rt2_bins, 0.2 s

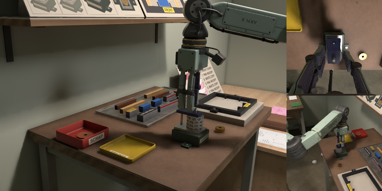R 637 -150 117, 0 0 -100, 6 -100 0, 42. Camera 260 530 348, 60 -75 -27, -78 -63 1

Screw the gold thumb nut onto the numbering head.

0 118 103 139 128 128 112 167
